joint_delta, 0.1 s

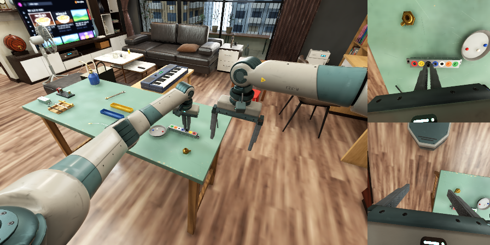R joints 102 4 -99 80 -77 84 -105, 616 82 1016, 0 0 -100, 0 100 0, 128. L joints 62 28 -47 61 48 -90 29, 805 347 845, 20 4 -98, -18 98 0, 9. Torso joints 708. Camera 135 40 1447, 71 35 -61, 44 -90 0

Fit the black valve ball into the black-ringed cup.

L495499500498498506500497
